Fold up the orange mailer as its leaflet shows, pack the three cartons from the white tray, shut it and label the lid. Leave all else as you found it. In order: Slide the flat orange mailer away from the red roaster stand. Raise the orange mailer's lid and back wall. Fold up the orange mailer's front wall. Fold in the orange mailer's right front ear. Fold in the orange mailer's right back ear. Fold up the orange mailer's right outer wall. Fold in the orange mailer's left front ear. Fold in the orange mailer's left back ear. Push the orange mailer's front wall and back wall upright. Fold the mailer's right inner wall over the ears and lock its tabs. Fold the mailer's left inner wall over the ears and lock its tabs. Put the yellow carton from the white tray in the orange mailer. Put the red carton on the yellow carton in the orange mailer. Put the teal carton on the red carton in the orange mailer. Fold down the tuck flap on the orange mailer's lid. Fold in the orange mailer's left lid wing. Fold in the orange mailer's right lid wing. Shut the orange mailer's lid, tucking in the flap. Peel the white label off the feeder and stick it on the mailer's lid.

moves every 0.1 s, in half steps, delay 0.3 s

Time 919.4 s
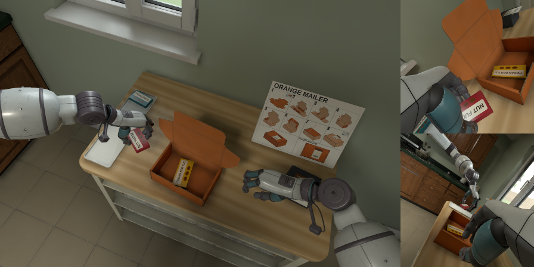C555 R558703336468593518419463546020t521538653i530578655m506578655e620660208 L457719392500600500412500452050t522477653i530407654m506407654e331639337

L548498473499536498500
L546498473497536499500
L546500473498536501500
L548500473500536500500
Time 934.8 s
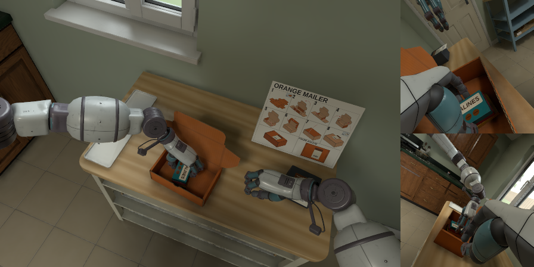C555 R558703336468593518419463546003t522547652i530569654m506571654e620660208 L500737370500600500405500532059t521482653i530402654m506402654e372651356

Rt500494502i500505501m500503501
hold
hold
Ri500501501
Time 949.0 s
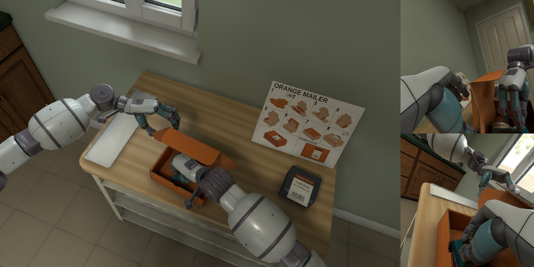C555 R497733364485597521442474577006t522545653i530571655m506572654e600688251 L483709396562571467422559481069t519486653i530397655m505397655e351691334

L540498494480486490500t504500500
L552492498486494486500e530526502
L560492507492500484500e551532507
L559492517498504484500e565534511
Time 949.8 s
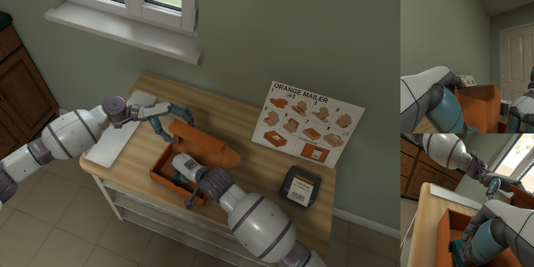C555 R497733364485597521442474577006t521545653i530571655m506572654e600688251 L499706395574555461432561458073t523491653i530397655m505397655e357697332

Rt499485504 L504502505t498494500
Lt498494499
Lt497495499
Lt497495499
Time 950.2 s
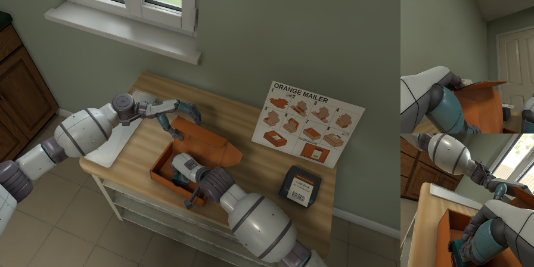C555 R497733364485597521442474577006t521545653i530571655m506572654e600688251 L504706398575553460434565462071t525488654i530397655m505397655e366700334

Rt500485502
L499502503t497496500
L481502494497498503500
L461504486494494508500
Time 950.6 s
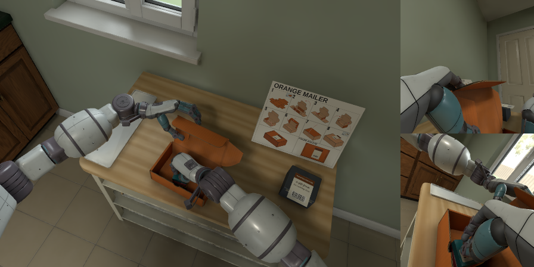C555 R497732364485597521442474577005t521546654i530571655m506572654e600688251 L504706398575553461434565462069t523487653i530397655m505397655e366701334

Rt499484503 L444506490496492512500t498499500
L437506501495492517500t498500500
L430502518498494520500t498501500e437444501
L425498533504496522500t500503500e443436507
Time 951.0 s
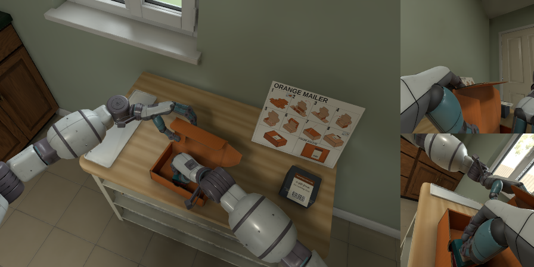C555 R498733364485597521442474577005t522546653i530571655m506572654e600688251 L498707396574555462433561458066t521484653i530397655m505397655e360699332

L419492541505498521500t501503500e451440507
L425492539507500521500
L454494527507500513500
Lt501501500
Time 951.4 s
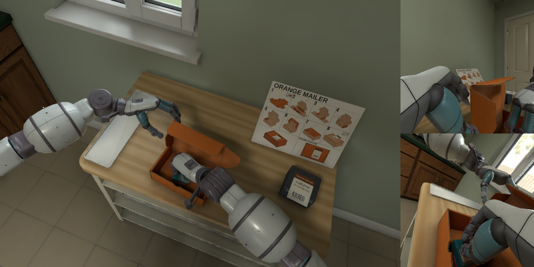C555 R498733364485597521442474577006t522545653i530571655m506572654e600688251 L482707400567566465426551455067t520485653i530397655m505397655e347689332

L501504504
hold
hold
hold
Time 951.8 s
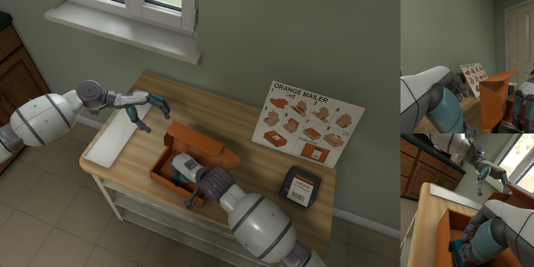C555 R497733364485597521442474577006t521545653i530571655m506572654e600688251 L474706404562572468423547457069t521487653i530397655m505397655e341682332

hold
L501500502
hold
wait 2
R502508499t499480502i500504500m500504500 L487506488510506503500t500496500i500503500m501504499
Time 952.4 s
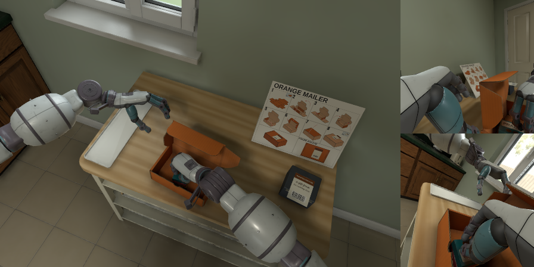C555 R498733364485597521442474577006t522545653i530571655m506572654e600688251 L474706404562572468423547457069t521487653i530397655m505397655e341682332

R506486498t499475502i500508500m500507501 L472510469518514504500t500493500i500507500m501508500
R522456490t499471501i500511500m500510500 L467508461523518505500t500489500i500510500m500511500
R541432479t500480499i500511500m500511500 L469508460523518505500t500489500i500511500m500511500
R558436465503496503500t501499499i500511500m500511500 L469506460523516505500t500490500i500511500m500511500e470488481
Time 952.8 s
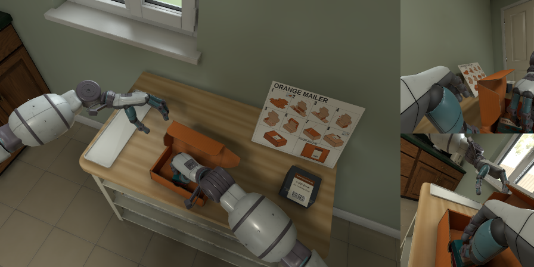C555 R498732364485597521442474578008t521544653i530572655m506572654e600688251 L473706403560573469422547459068t521486653i530398655m505398655e340682332

R569454456507492508500t501505499i500511500m500511500 L468508458523516505500t500491500i500511500m500511500e467488480
R580468451510490509500t500503499i500511500m500511500 L466510459523518505500t500491500i500511500m500511500e469490479
R583478447510488511500t500497499i500511500m500511500 L467512461522518503500t500490500i500511500m500511500e471490478
R585482447510488511500t500492500i500511500m500511500 L467510461522518503500t500490500i500511500m500506500
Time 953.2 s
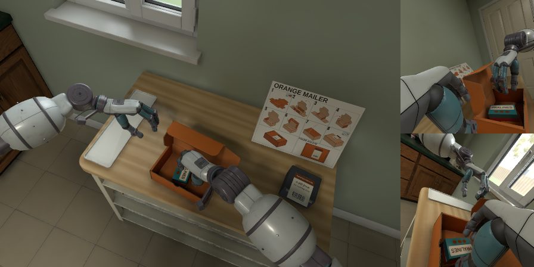C555 R507719359483596522441472576049t521518654i530586655m506587654e607680245 L464708394554581477416551480040t521473653i530412655m506413655e333681327

R584482445511488513500 L466510459523518505500t500490500i500506500m500506500
R584482445511486513500t500496500 L467508461523518505500t500500499i500502499m500502499
R585480451510486511500 L475510464519516506500t500493498i500507498m500506499
R583470483510484516500 L505516479513504512500t500499500i500502500m500502500
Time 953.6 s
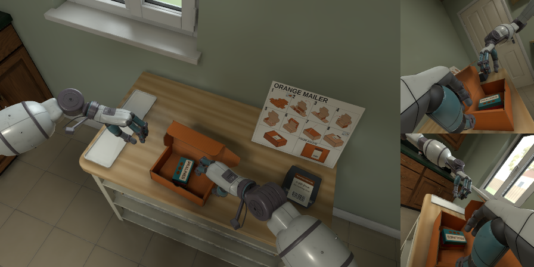C555 R525714348474592529438461568064t521516653i530600655m506600654e617668223 L457710385550586486414550501016t522462653i530425655m506425655e326678322

R581460518507482521500 L537520496504494518500
R578456536506480523500 L555522506501490521500t500499501
R579454542509480525500 L560522508501488521500t500494498i500505498m500502499e535490541
R569458546508484523500 L558518501503488520500t500499500i501500500m500499500
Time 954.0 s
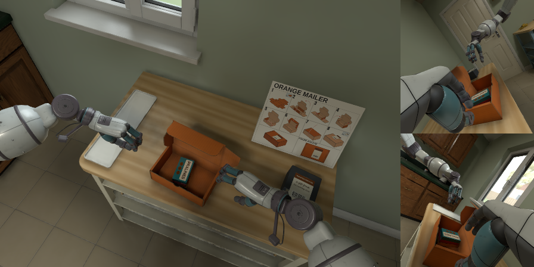C555 R542706340461586533435449557069t521513653i530603655m506603654e619664205 L454713379543590495411543512007t522457653i530430654m506429654e321676318

R557468552503490520500 L552514490502488516500t500500501i500499500m500499500
R533488571496502514500e487526570 L546510469501492510500t500502501m500499500
R511508592488512508500e484518576 L540508450
R501516599486516507500e483516578 L536506441
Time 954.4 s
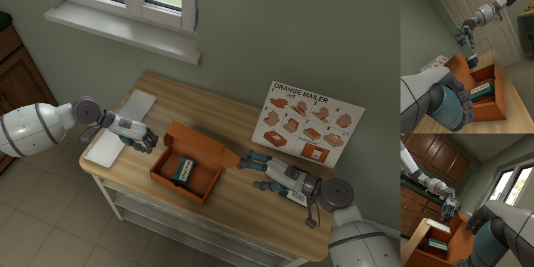C555 R557696349444576532439435545069t521513653i530603655m506603654e616672211 L467718380528596498404528505004t522454652i530431654m506429654e329674327

R500514596487518507500e481512572 L539506442
R500512561491514503500 L557516459
R500502523 L578518485
L587526495
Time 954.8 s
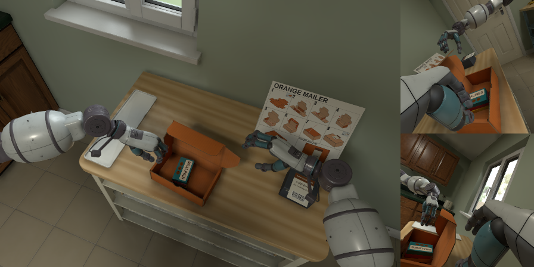C555 R560697368440574530447435555069t521513653i530603655m506603654e613677227 L475720370525597499403525502006t522456653i530429654m506429654e332675329

L585524495e570530530
L562530495e552522520
L534538494
R498500501 L511536496
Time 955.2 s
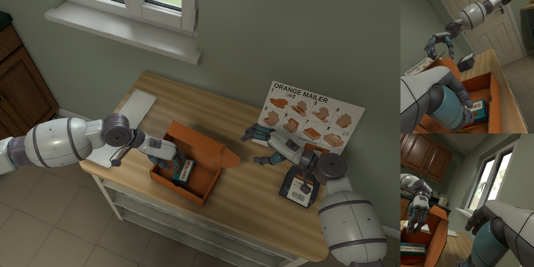C555 R560698373441574530451436559069t521513653i530603655m506603654e611677233 L492724366525597499403525503007t522456653i530429654m506429654e343681334

L505530496
L502526499
L500524500
L499524498
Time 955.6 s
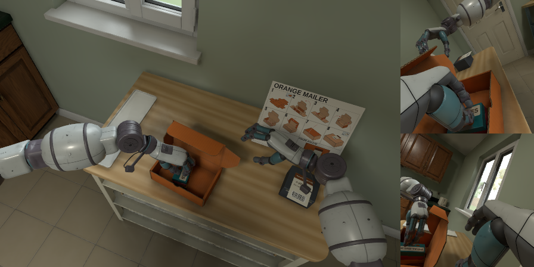C555 R560698374441574531450436559069t521513653i530603655m506603654e611678233 L499731365525597499403525503007t522456653i530429654m506429654e351686337

L502524499
Lt500504502
Lt500505502
Lt500506502
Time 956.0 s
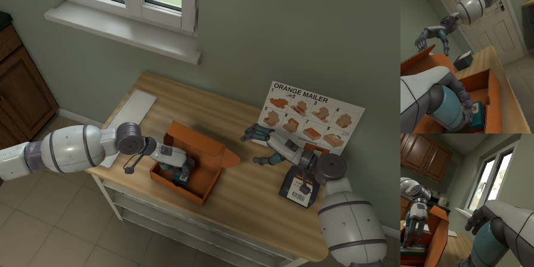C555 R560698373441574531450436559069t521513653i530603655m506603654e611678233 L498732365525597499403525502003t521452652i530429654m506429654e351686336

Lt500507502
R504502505
R505502507 Lt500508503
R505502507 Lt500508503
Lt500509503
hold
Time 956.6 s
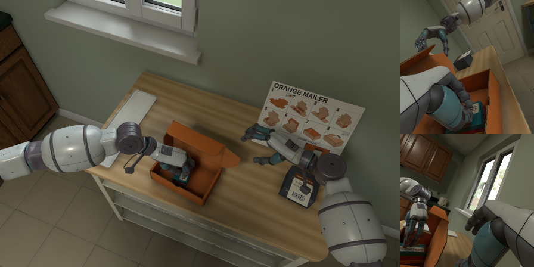C555 R560698373441574531451436559069t521513653i530603655m506603654e611678233 L498732365525597499403525503003t521452652i530429654m506429654e352686336

Lt500510502
R494506506
R465522521 Lt500511502
R436538529e482522528
R431540520e487520517
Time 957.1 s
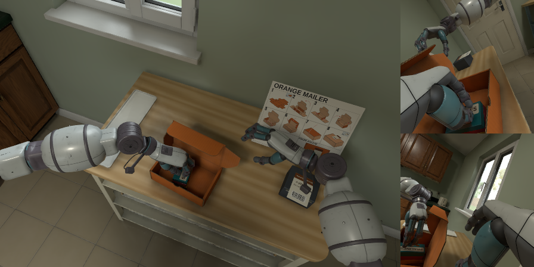C555 R560698374441574531451436559069t521513653i530603655m506603654e611678233 L499732365525597499403525503004t521453653i530429654m506429654e352686336

R445528500e496514499 Lt501511503
R459520474e504508475
R471512459499504503500e511500458 Lt500512503
R476512457493512509500e514496449 Lt500513503
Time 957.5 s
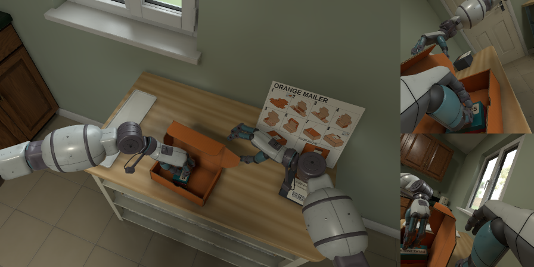C555 R547705378441575531450436559069t521513653i530603655m506603654e608681237 L499732365525597499403525503004t522453652i530429654m506429654e352686336

R479516465486518514500e514492449
R482514479483522517500e511488460 Lt500513503
R484512491483524517500t503498500
R484512497481524519500
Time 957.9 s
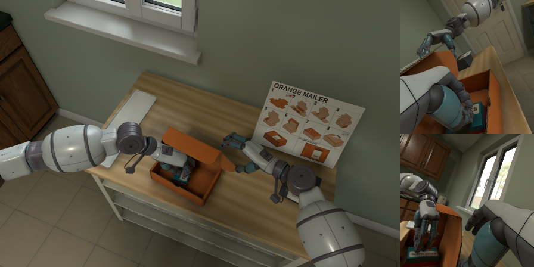C555 R541708369440573532457437564068t519514653i530603655m506603654e610682230 L499732365525597499403525503005t522454653i530429654m506429654e352687336

R482510502481524519500t504497500 Lt500514503
R481506511484522521500t505498501
R477500519488518521500t505498501
R471496531497512522500 Lt499515503
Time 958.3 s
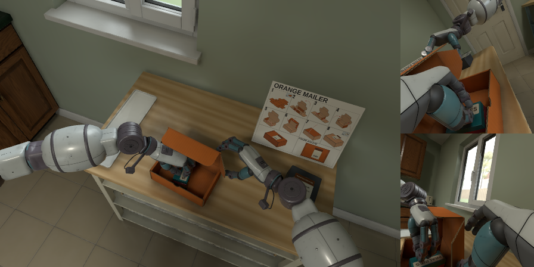C555 R537710367436570533477442578068t519514653i530603655m506603654e612679223 L499732365525597499403525503005t522454653i530429654m506429654e352686336

R468490543505506520500t504500500
R474492552510498516500
R483492559514494510500t503502500e456570543 Lt500516503
R490498563514494504500t502504500
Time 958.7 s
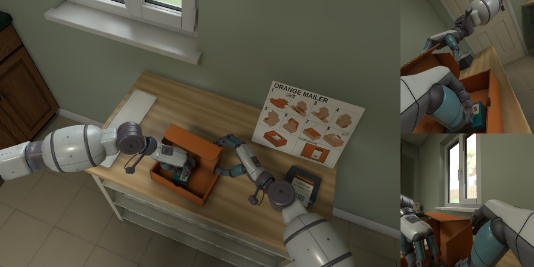C555 R532709371430562536494445583072t522510654i530603655m506603654e612680225 L499732365525597499403525503005t522454653i530429654m506429654e352686336

R495498559513494502500t501505500
R499500539t500506500
R500504517t499506500 Lt499516503
Rt498506500
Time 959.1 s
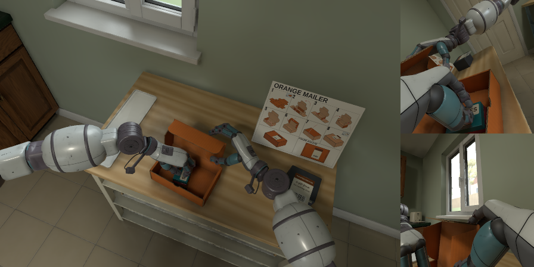C555 R528707383425554538494437577073t524509653i530603655m506603654e604693234 L499732365525597500403525503005t521454653i530429654m506429654e352687336

hold
Rt498505500 Lt499517503
Rt498505500
Rt498505500
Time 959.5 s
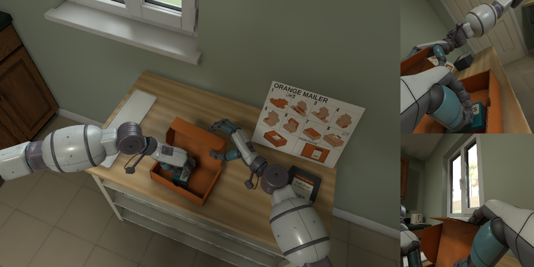C555 R528707385425553539493435576070t524512653i530603655m506603654e600697237 L499732365526597500403526503005t521454653i530429654m506429654e352687336

R502502499t498504500
R505504479496504499500t498504500
R511504460491506499500 L498526501
R523504450486508496500t498501500 Lt499518503
